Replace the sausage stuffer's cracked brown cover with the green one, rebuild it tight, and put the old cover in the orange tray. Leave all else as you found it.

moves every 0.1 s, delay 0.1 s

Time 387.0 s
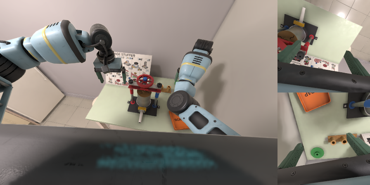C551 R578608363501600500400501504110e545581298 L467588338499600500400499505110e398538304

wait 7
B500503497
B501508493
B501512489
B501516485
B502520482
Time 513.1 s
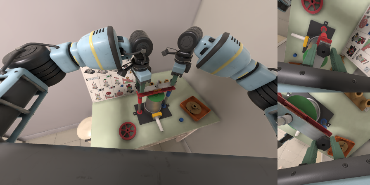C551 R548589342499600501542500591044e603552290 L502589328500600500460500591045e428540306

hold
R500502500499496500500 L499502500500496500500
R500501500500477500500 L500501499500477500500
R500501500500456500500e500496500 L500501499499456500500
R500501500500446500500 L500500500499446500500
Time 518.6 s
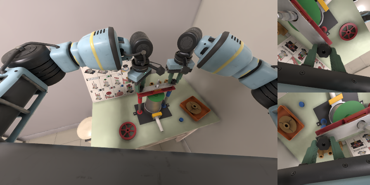C551 R548591342500600500401500514032e604551290 L502591328500600500424500435032e428540306

R500498499499557500500 L500499499500557500500
R500498499499556500500e500501500 L500499499500556500500
R500498499499556500500 L500499499500556499500
R500498499499557500500 L500499499500556499500
R500498499499557500500 L500499500500557500500e500498500
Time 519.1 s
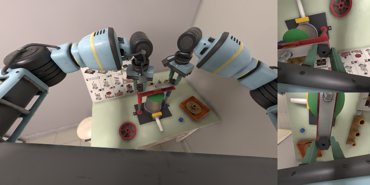C551 R548591342500600500463500593032e603552290 L502591328500600500406500534032e428541306

R499498499500556500500e500500500 L500499499500556499500
R499498499500552500500 L500499499500552499500
R500498500499534500500 L500499500500534499500
L500499500500513499500
R500498500500502501500
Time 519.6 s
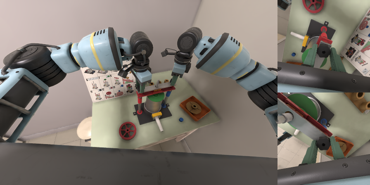C551 R548591342500600500542500591032e603553290 L502591328499600500460500592032e428541306

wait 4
L500498499
hold
hold
R499498500500500500513 L500498500500500500513
hold
R500498500
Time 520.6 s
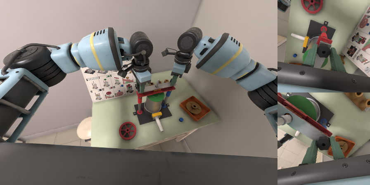C551 R548591342500600500542500591040e603553291 L502591328499600500460499592039e429541306

hold
R500501500499496501500 L500501500499496499500
R500501500500477501500 L500500500499477500500
R500500500500456500500 L500500500500456500500
R500500499500446500500e501495500 L500499499500446500500
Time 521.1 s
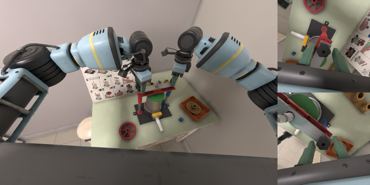C551 R548591342499600500529501596045e603553290 L502591328500600499448500585045e428541306

R500500500500443500500 L500500500500444500500
R500500500500444500500 L500500500500444500500
R500500500500443500500 L500500500499443500500
R500499500500443501500e502496499 L500499500499443500500
R500500500500443501500 L500500500499443501500
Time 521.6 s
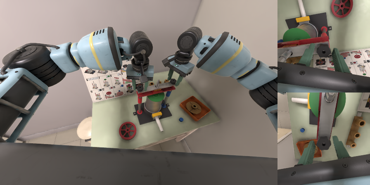C551 R548591342500600499434501575045e603552291 L502591328500600500400500500045e428541306

R500500500500444501500 L500500500500443501500e501495500
R500500500500444500500 L500500500500444500500
R500499500501444500500e501495500 L500499500500444500500
R500500500501443500500 L500500500500444500500
R500500500500444501500 L500500500500444500500
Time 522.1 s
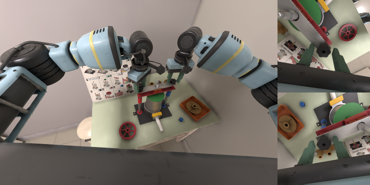C551 R548591342500600500402500480045e604550290 L502591328500600500450500413045e428539306

R500500500500443501500 L500500500500443500500
R500500500500443500500e500496500 L500500500500443500500
R500500500500444500500 L500500500499444500500
R500499500500444500500 L500500500499443500500
R500500500501444500500 L500500500500443500500
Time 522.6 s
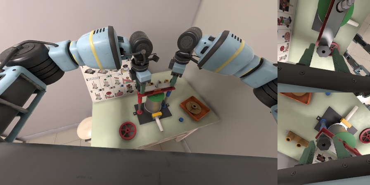C551 R548591342500600499468499405045e604549291 L502591328500600500550500413045e428539306

R500500500501443501500 L500500500500444501500
R500500500500443501500e501496500 L500499500499444501500e501494500
R501500500500443500500 L500500499499444500500
R501499500500444500500 L500499500500443500500
R500500500500444500500 L500500500500443500500
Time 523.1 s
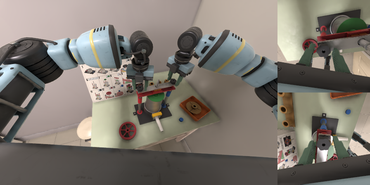C551 R548590342500600499573500432045e604548290 L502591328500600500600500509045e428537306

R499500500500443501500e500497500 L501500500500443500500
R500500500500443501500 L500500500499444501500
R501500500501444501500 L500500500499444501500
R500500500501444500500 L500500500500444500500
R500500500500448500500e500497500 L500500500500448500500
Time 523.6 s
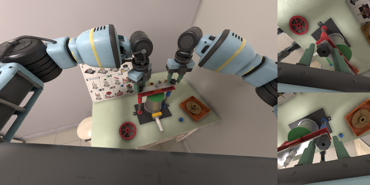C551 R548591342499600499598501520045e604548290 L502591328500600499551501586045e428536306

R499500500500467500500 L500499500500467500500
L500500500500487500500
R500500500500498500500
R500500500500500500460 L500500500500500500460
R500499500500500500460 L500500500500501500460
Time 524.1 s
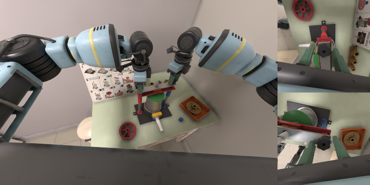C551 R548591342500600499577500564045e604547290 L502591328500600500502500600045e428535305

R500500500500500500460 L500500500500501500462
hold
R500500500500504500500 L500500500500504500500
R500500500500523500500 L500500500500523500500
R500500500500544500500 L500500500500544500500
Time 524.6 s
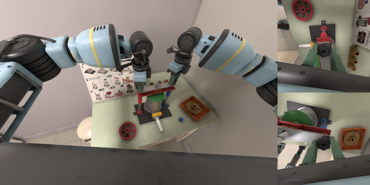C551 R548591342500600499578500563031e604547290 L502591328500600500505500600032e428535305

R500499500500555500500e500500500 L500500500500555500500
R500499500500556500500 L500500500500556500500
R500499500500556499500 L500500500501556499500
R500499500500557499500 L500500500501557499500
R501499500499557499500e500499500 L500500500501557499500
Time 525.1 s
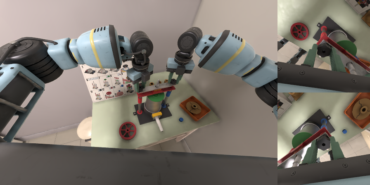C551 R548591342499600500597501475031e604548290 L502591328500600500583501556032e428537306

R501499500499557499500 L500500500501557499500e499499500
R501499500499557499500 L500500500500557499500
R501499500499556499500 L500500500500556499500
R501499500499557499500 L500500500500557499500
R501499500499557499500e499499501 L501500500500557499500
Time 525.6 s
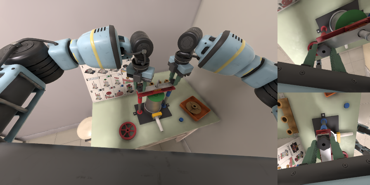C551 R548591342499600500528501404031e604549290 L502591328499600500590501456032e429538306

R501499499499558500500 L501500500500557499500
R501499499498557500500 L501499500500557498500
R501499500498556500500 L501499500500556498500
R501499499498557500500e499499500 L500499499500557499500
R500499499499557500500 L500499499500557499500
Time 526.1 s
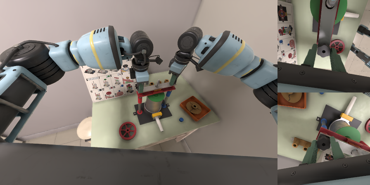C551 R548591342500600501423500436031e604549290 L502591328499600501497500400032e428539306

R500499499499557500500 L501499500499557499500
R500499499499557501500 L501499499499556500500
R500499499499556501500e500501500 L500499499500556500500
R500499499499556501500 L500499499500557500500
R500499499499557501500 L500499499500557500500e500498500
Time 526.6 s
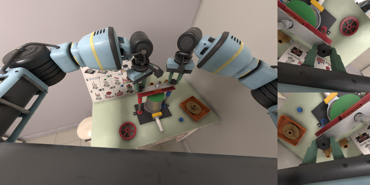C551 R548591342500600500406500534031e604551290 L502591328500600500412500452032e428541306

R500499499499558501500 L500499499500557500500
R500499499499557500500 L500499499500557500500
R500498500499556500500e499501500 L500499499500557500500
R500498499500556500500 L500499499500557499500
R500498499500557500500 L500499499500557499500
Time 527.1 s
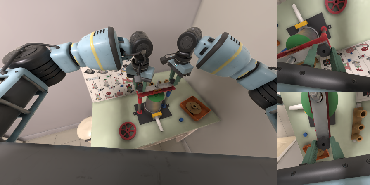C551 R548591342500600500472500596031e603552290 L502591328499600500410500543032e428541306

R500498500500554500500 L500499499500553499500
R500498500500534500500e500499500 L500499499500534499500
hold
R500498500500502500500
hold
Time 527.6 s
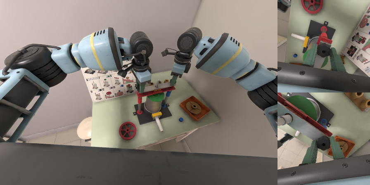C551 R548591342500600500542500591031e603553290 L502591328499600500461500592032e428541306

hold
R500498500500500500513 L500499500500500499512
hold
hold
hold
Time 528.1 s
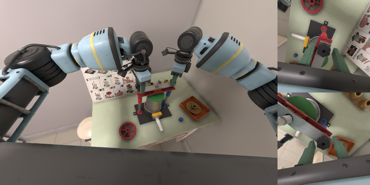C551 R548590342500600500543500590044e603553291 L502591328500600500461500592044e428541306

R500501500500496500500 L500500500500496500500
R500501499500477500500 L500500500500476500500
R500500499500456500500 L500500500499456500500
R500500500500446501500 L500500500499446500500
R500500500500444501500e501495500 L500500500500444501500e500495500
